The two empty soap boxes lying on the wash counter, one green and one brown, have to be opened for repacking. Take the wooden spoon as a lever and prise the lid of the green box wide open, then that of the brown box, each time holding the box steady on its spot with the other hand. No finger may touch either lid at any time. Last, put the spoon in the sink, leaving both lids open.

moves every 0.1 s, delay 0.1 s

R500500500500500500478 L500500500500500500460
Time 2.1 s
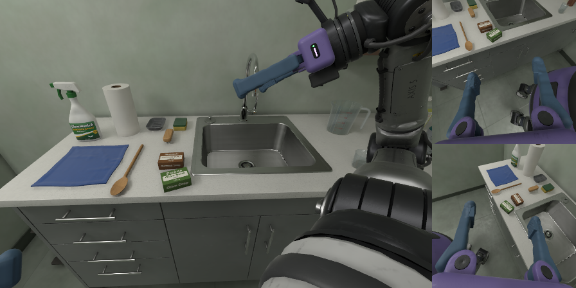C532 R517524335423554534550518585100e602560333 L443549274535556575593474475100e383579199

R499502505500497500500 L498504508501499501460
R497504513499492500500 L496510520502498501460
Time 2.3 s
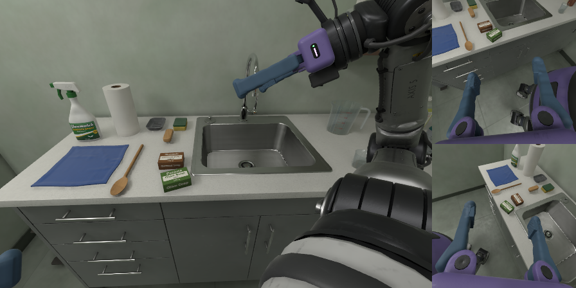C532 R517524335423554534550518585096e602560333 L443549274535556575594475476099e383579199

R494508522499488500500 L493516532502497502460
R491513528500484500500 L490521542503496503462
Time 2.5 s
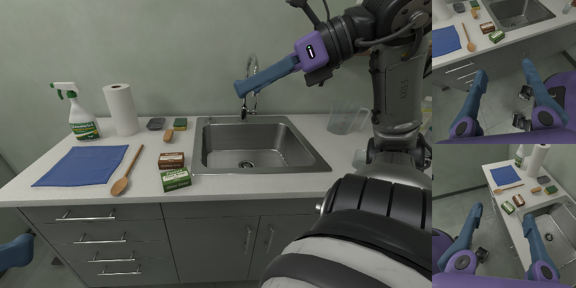C532 R516525339421554527543519588078e602562332 L442552280533555576594476477060e384580200

R489519532500483501500 L489524546504496503500
R487524535500483503500 L489524547504495503500
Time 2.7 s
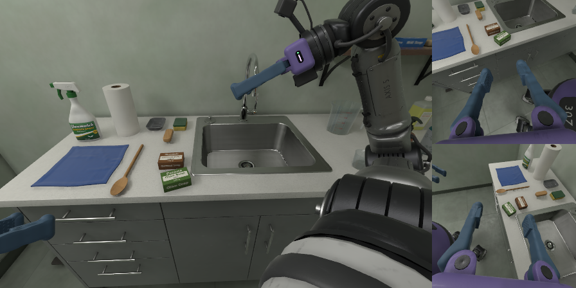C532 R514528345418554516531519593078e602565331 L439557290529555579595479479036e386583202

R485529534501483505500 L489524547504495504500
R483534533502484505500 L489524547504495504500
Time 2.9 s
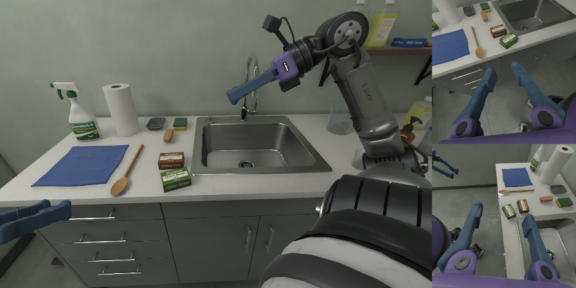C532 R510534353415552505517520596078e602568329 L437563301525553581597481482030e389586205

R482538529502486505500 L489524547504495503500
R481540525502488506500e499503499 L489524547505495503500
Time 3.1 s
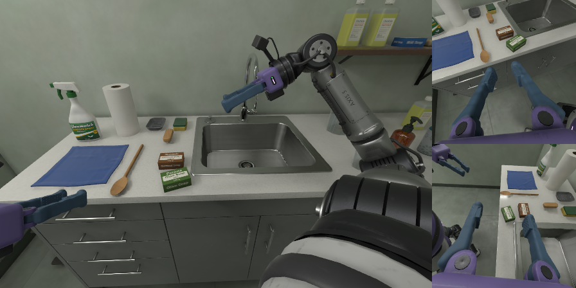C532 R506542360413549495505519598078e602570328 L434568311521552583598485485030e392588208

R480542521503489506500 L489523547505495504500
R479543518504490505500 L489523547504495504500
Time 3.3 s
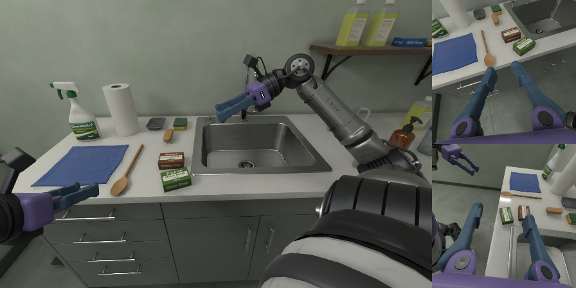C532 R502551366411545487495517598078e602571328 L432574322517549585598487488030e395590212

R478544514504490505500 L489524547504495503500
R478545510503491505500 L489524547504495503500
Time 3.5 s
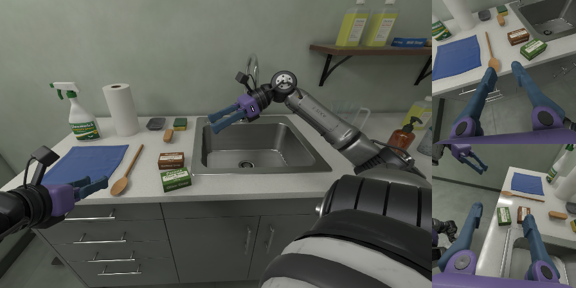C532 R497561369411542481486514598078e600571329 L430579332512548587599491491030e398591217

R477545507504492505500 L489523547505495503500
R477546504505492504500 L489523547505495503500
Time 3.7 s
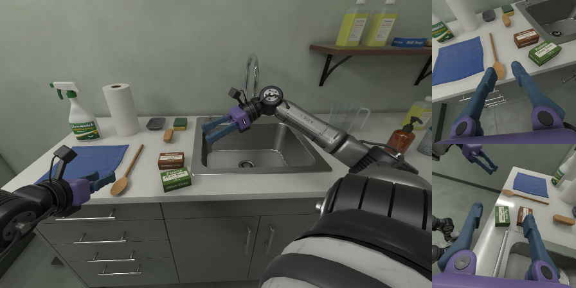C532 R492572371411539476479511597078e599571331 L427584343508545589600493494030e402591222

R478547500504492504500 L489523547504495504500
R478546497504492504500 L489522547504495504500
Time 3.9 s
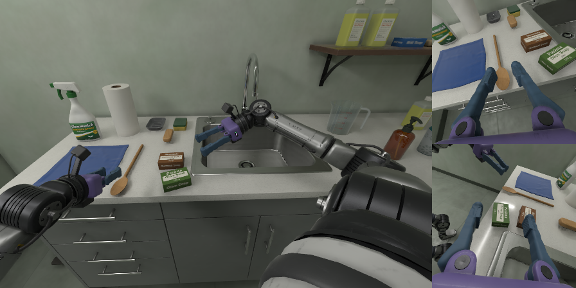C532 R487582372412537471472507596078e595573333 L425590353504543590600496498030e407591227

R480540496504494503500 L491520540504495503500
R485530496504495502500 L492515530503496502500
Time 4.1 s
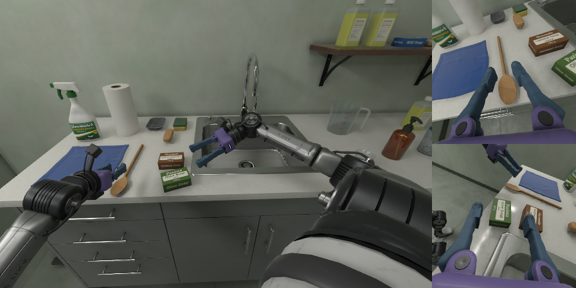C532 R482592371412535467466503594078e590579334 L423595364500540592600498501030e412589234

R491517496 L495508518502498501500
R496506498 L498502507
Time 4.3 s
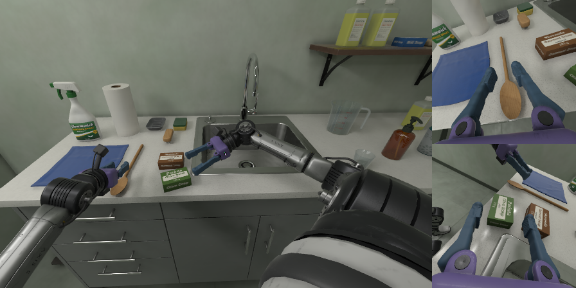C532 R480598370413535465463500593078e586584334 L422598369497539592600500503030e416588238

hold
hold
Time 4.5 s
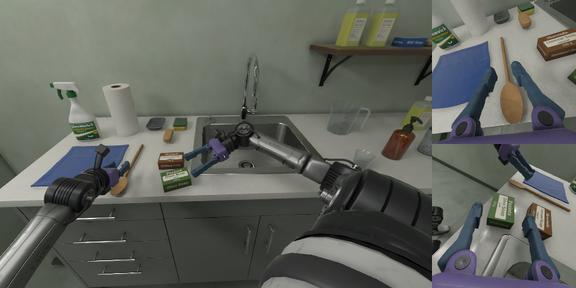C532 R479599370413535465463500593078e585585334 L421598370497538592600500503030e417587240

hold
hold
L499508504
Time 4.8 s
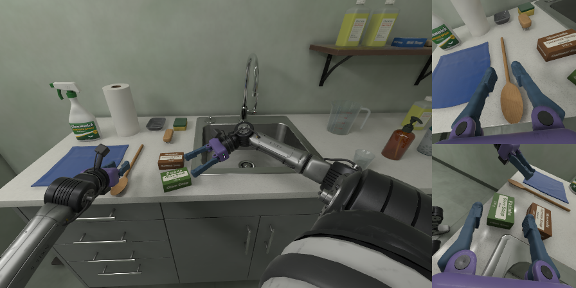C532 R479599370413535465463500593078e585585334 L421598370497538592600500503030e417587240

L499515509
L499517511
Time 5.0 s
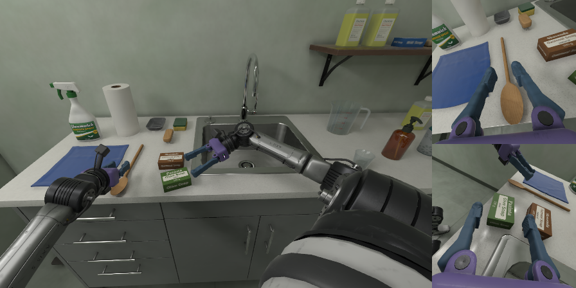C532 R479599370413535465463500593078e585585334 L421599371497538592600500503030e418587240

L499517511
L499517511
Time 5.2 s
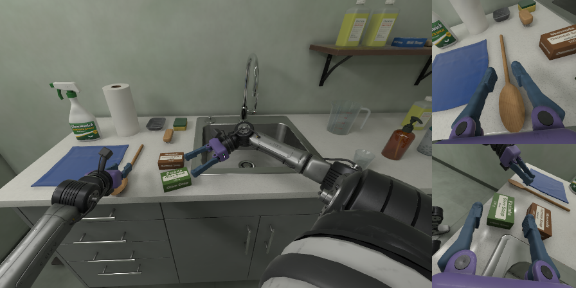C532 R479599370413535465463500593078e585584334 L421603373497538592600500503030e420586242

L499516511500500500496
L499512507
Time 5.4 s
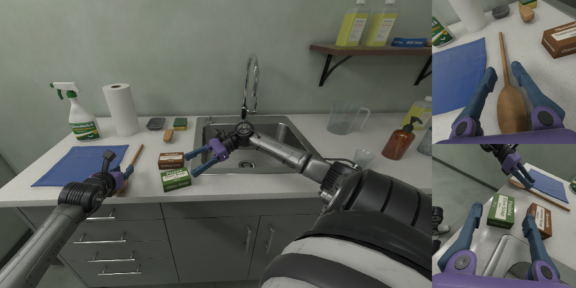C532 R479599370413535465463500593078e585584334 L421607376497538592600500503030e422584245

L500506502500499500494
L500504500
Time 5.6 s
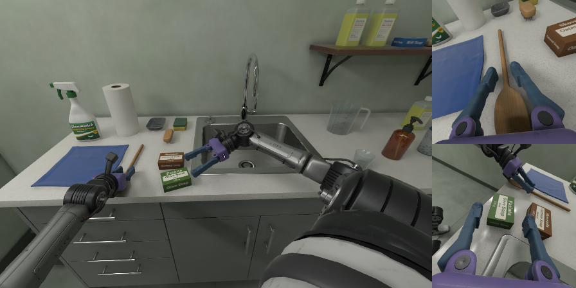C532 R479599370413535465463500593078e585584334 L421610378497538592600500503026e424582247

L500504500500500500500
L500503500
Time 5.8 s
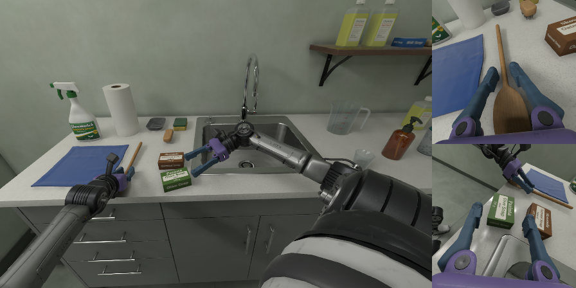C532 R479599370413535465463500593078e585584334 L421611378496538592600500504022e425582247

hold
hold
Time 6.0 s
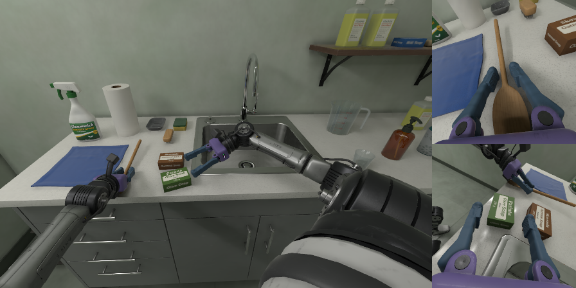C532 R479599370413535465463500593078e585584334 L421611378497538592600500504022e425582247

L500503500501500500490
L500503500501500500490
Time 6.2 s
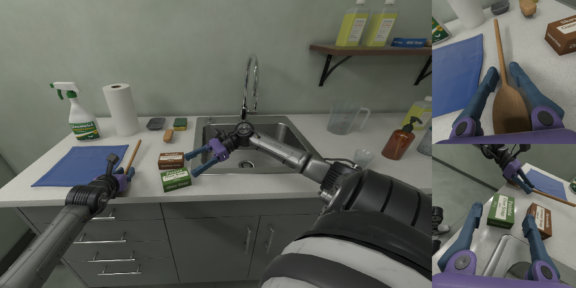C532 R479599370413535465463500593078e585584334 L421611378497538592600500504022e425582247

L499503500500500500478
hold
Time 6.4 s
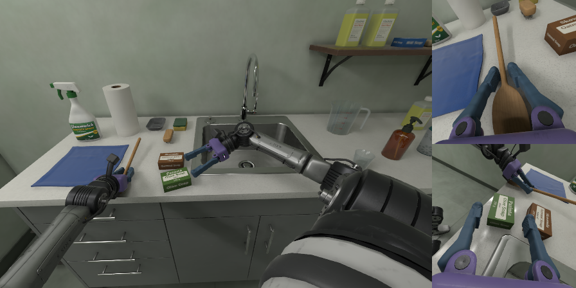C532 R479599370413535465463500593078e585585334 L421611378497538592600500503011e425583247

hold
hold
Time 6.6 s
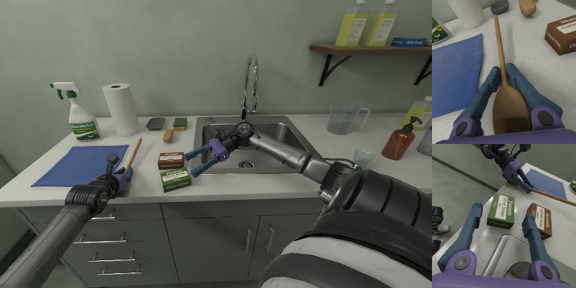C532 R479599370413535465463500593078e585585334 L421611378497539592600500504009e425582247

L499502500
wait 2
R500509500 L500489499
R499517500 L503477495500500499500
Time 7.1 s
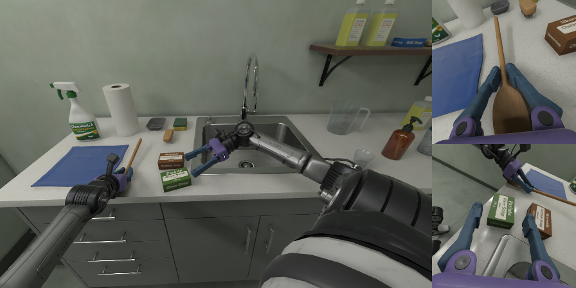C532 R479599370413535465463500593078e585585334 L421611378497539592600500504009e425582247

R498519499 L513474483497501497500
R497518498 L521479469495501496500
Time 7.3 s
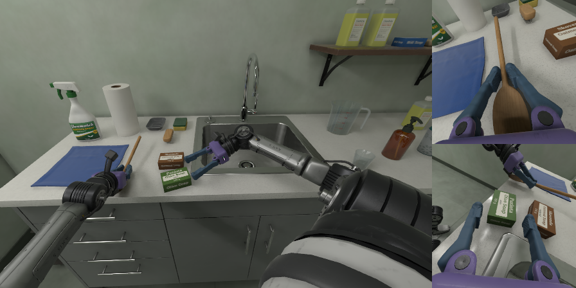C532 R479602370413535465463500593078e585586333 L421606377497539592600499504009e423583246

R494517497 L526484462493501495500
R492514497 L529488460492501494500
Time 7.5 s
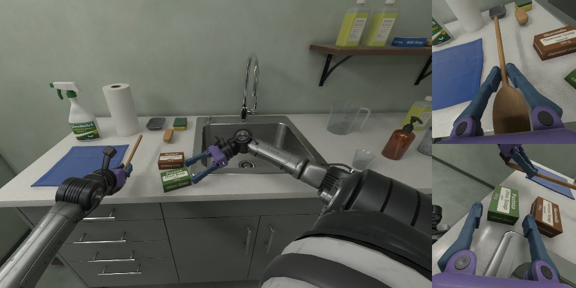C532 R478607370413535465463500593078e584588333 L426601370499542591600497503009e420588241

R494509497 L530491459492501494500e491514481
R498503499501501500480 L530491459492501494500
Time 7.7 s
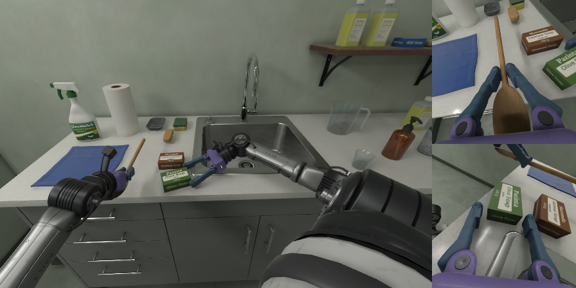C532 R477610369413535465463500593078e582590332 L432598361501547588600492503009e418592236

L530490459492501493500
R501500500500500500500 L530491459492501493500
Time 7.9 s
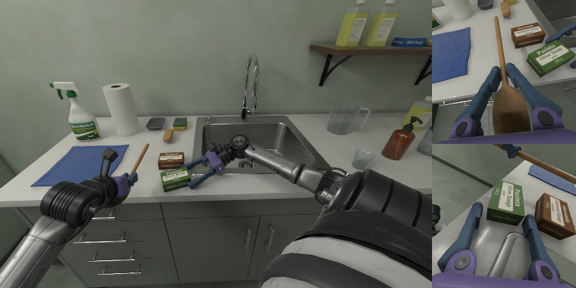C532 R476611369413535466463500593076e582590332 L439596352504552585599488503009e416595232

L529491459492502494500
R500500500 L529490459492502494500
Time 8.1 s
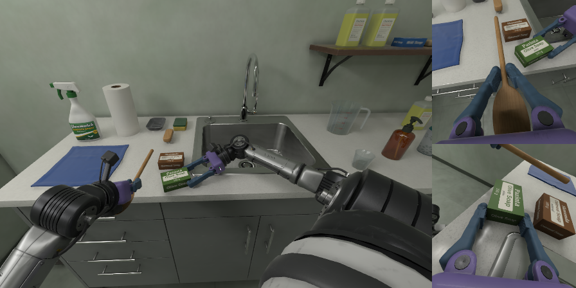C532 R476611369413535466463500593060e582590332 L445594342507557582598483503009e416597229

R500500500500500500497 L530490459491501494500
L530491459491501494500
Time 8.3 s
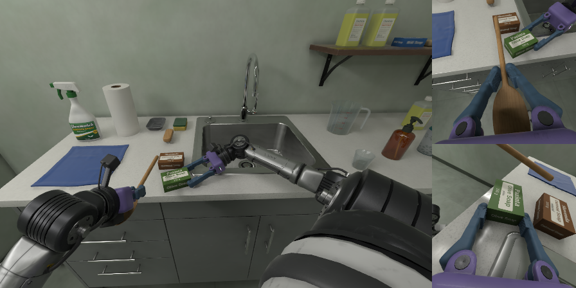C532 R476611369413535466463500593060e582590332 L452591333511561579598479503009e416599227

L531490459492502494500
L530491460492502494500
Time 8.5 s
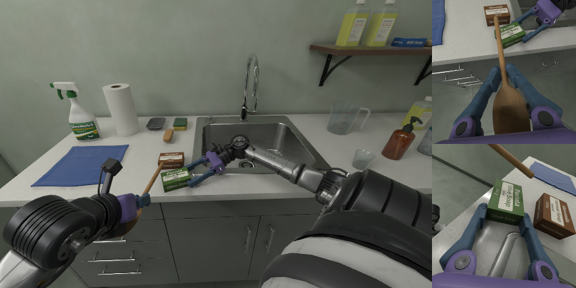C532 R476611369413535466463500593060e582590332 L458589324514565575597475504009e417600227

L530495466491501494500
L529501476492501494500e502497506
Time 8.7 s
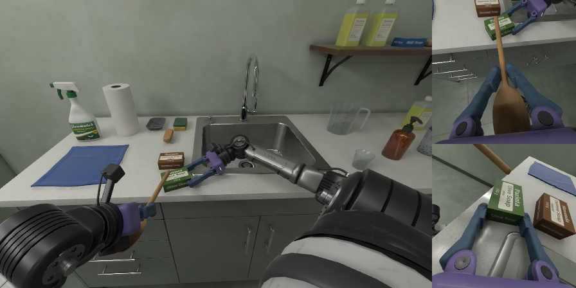C532 R476611369413535466463500593060e582590332 L465587315518568571595471505009e418601227

L519508495495501496500e498495505
L506512511
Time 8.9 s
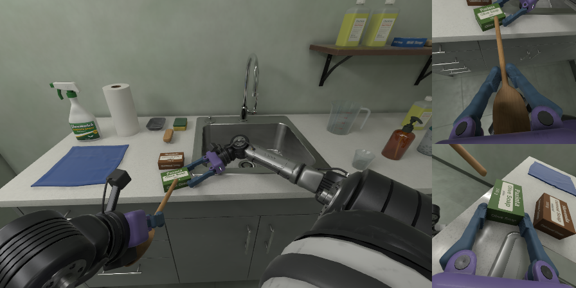C532 R476611369413535466463500593060e582590332 L471587309521571567594467506009e419600228

L502509511
hold
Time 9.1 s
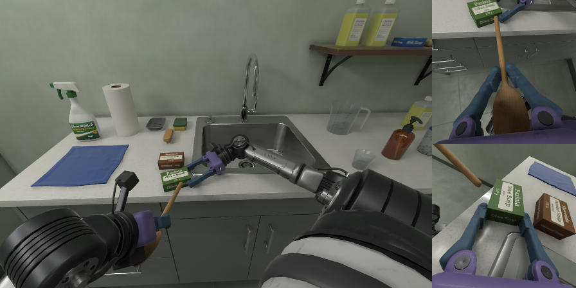C532 R476611369413535466463500593060e582590332 L472590311522572565594466507009e419600229

hold
hold
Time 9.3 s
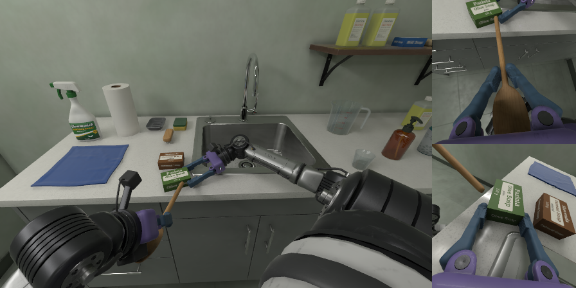C532 R476611369413535466463500593060e582590332 L473590312522572565594466506009e419600229

L499504504
L498507509
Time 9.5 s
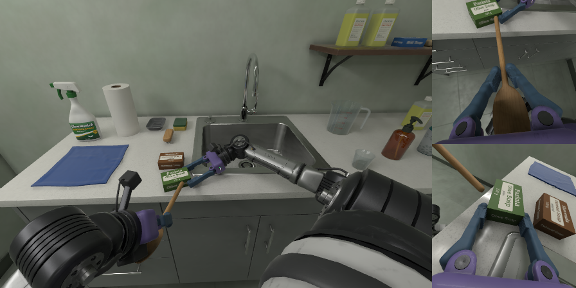C532 R476611369413535466463500593060e582590332 L473590312522572565594466506009e419600229

L497505509
L497501507
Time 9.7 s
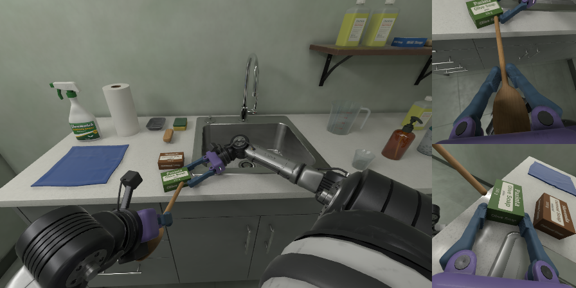C532 R476611369413535466463500593060e582590332 L472592314522572565594466506009e420600229

L498500505
L498499505
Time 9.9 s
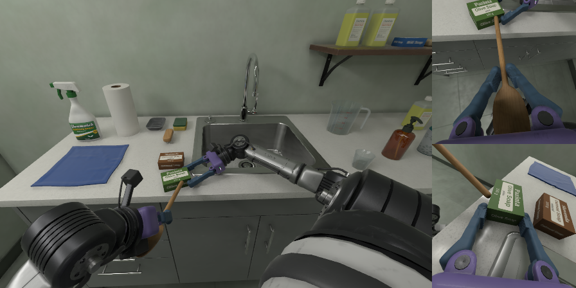C532 R476611369413535466463500593060e582590332 L472592316522573565594466506009e420600229

L498497504
L499494503
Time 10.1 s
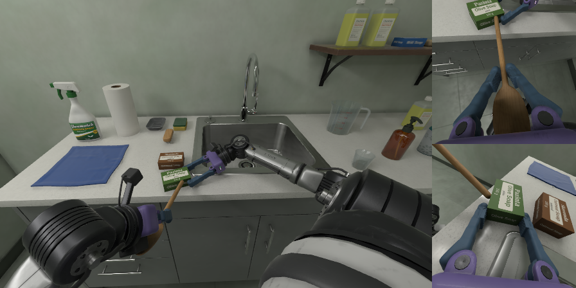C532 R476611369413535466464500593060e582590332 L471592316523573565594466506009e419599229

L499492502
L499492502
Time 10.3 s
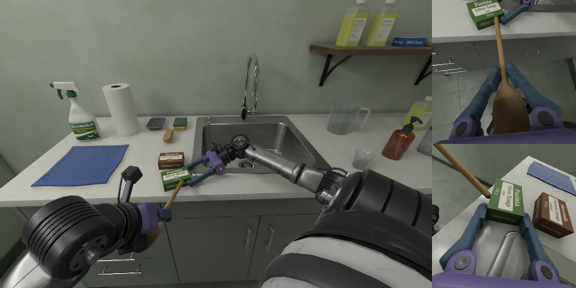C532 R476610369412535466464500593060e582590332 L471591317523574564594466506009e420599230

R500501498 L499492502
L499492502
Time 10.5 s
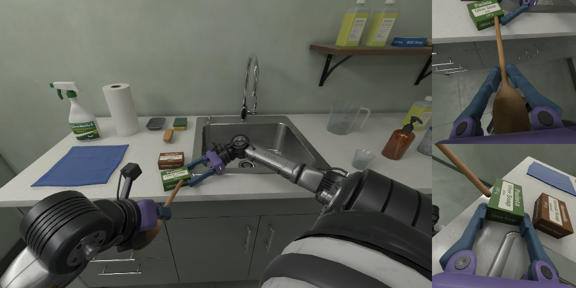C532 R476610369412535466464500593060e582590332 L471590317523574564594466506009e419598231

L499493502
L499493502
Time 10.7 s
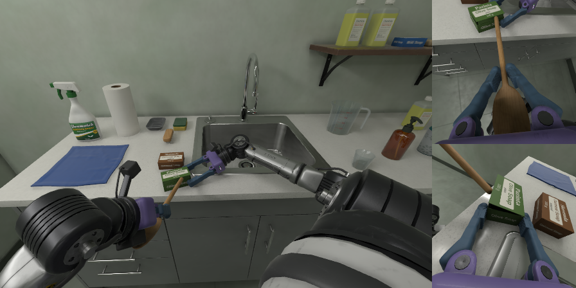C532 R476610369413535466464500593060e582590332 L471588317523573564594466506009e419597232

L499491502
L499490503
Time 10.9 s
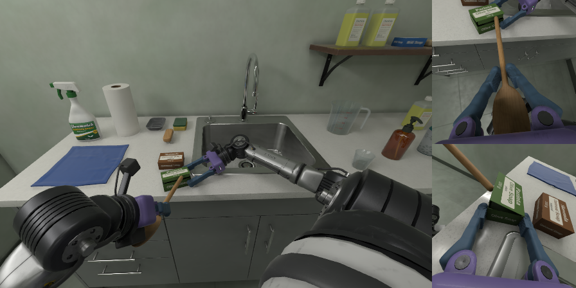C532 R476611369413535466464500593060e582590332 L471587317523573564594466506009e419597232

L499490503
L499492502e493491504
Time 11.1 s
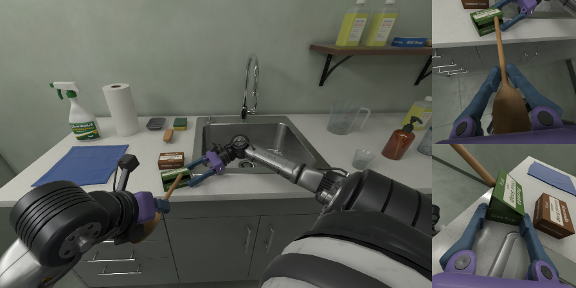C532 R476611369413535466464500593060e582590332 L471585317522573565594466506009e419595234

L502500495e488493498
L504509489e491502491
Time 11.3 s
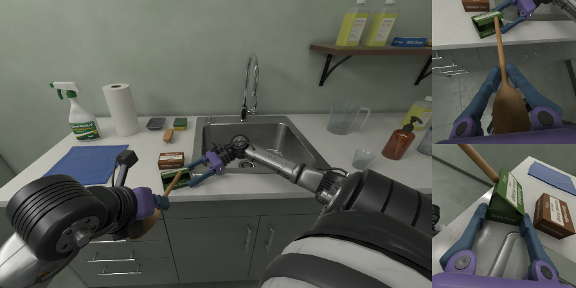C532 R476611369413535466463500593060e582590332 L471583318522573565594466506009e418593235

L503508491
hold
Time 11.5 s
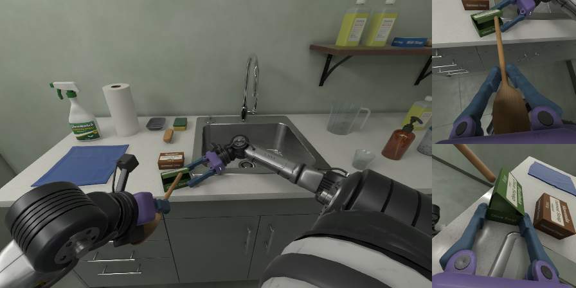C532 R476611369413535466463500593060e582590332 L472585316522572566594466506009e416594233

hold
hold
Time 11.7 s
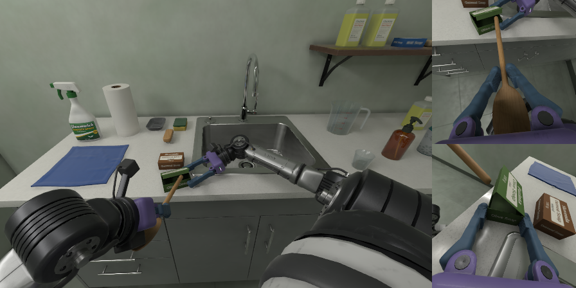C532 R476611369413535466463500593060e582590332 L472586315522572566594466506009e416594232

L500506500
L500511501
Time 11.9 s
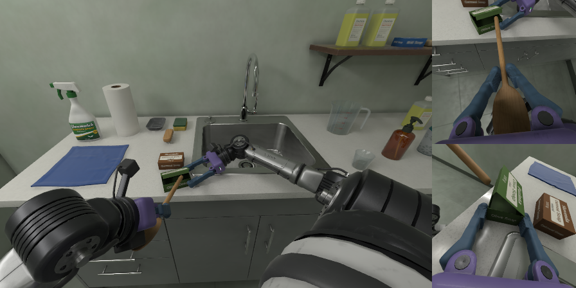C532 R476611369413535466463500593060e582590332 L472586315522572565594466506009e416594232

L497508506
L495502512
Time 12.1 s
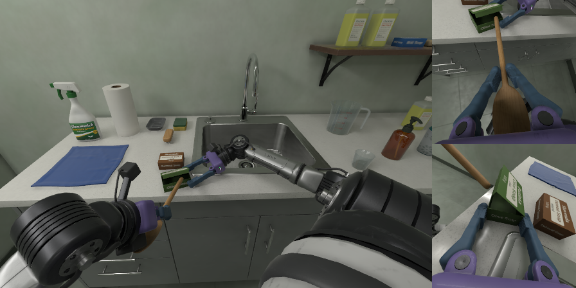C532 R476611369413535466463500593060e582590332 L472588315522572565594466506009e416595231

L494498515
L495496514
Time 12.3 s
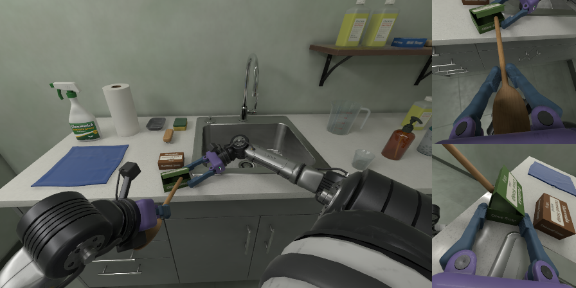C532 R476611369413535466463500593060e582590332 L471589318522572565594466506009e416595232

L495489512
L495482511
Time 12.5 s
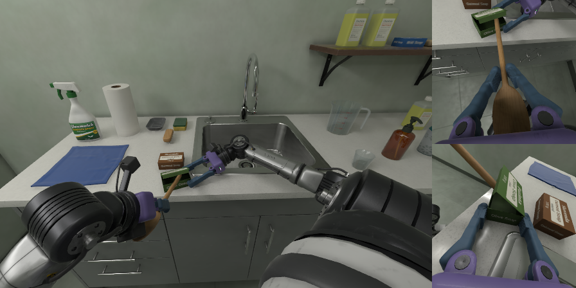C532 R476611369413535466463500593060e582590332 L470588321522573565594466506009e416593233

L495481512
L495483514
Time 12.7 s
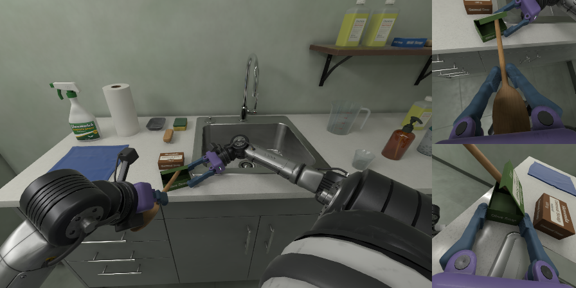C532 R476611369413535466463500593060e582590332 L469584323522573565594466506009e416591236

L494486517
L492490519
